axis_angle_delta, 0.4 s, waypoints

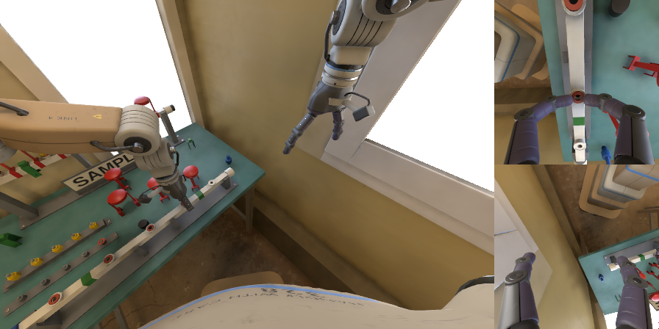R 385 -223 311, 0 0 -100, -22 98 0, 126, tips 0 -74 146, 0 74 147. L 388 155 88, 0 0 -100, 79 61 1, 14, tips 0 17 130, 0 -13 131. Base. Camera 97 -12 587, 65 -10 -75, -15 -99 0

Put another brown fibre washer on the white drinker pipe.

right position: 0.0 0.1 0.0; index: 0.0 0.0 0.0
left position: -0.1 0.5 2.1; rotation: -0.52 0.83 -0.21 0.4; gripper: 3.5; thumb: 0.0 0.8 0.0; index: 0.0 -1.2 0.0
base: 0.0 0.0 0.0
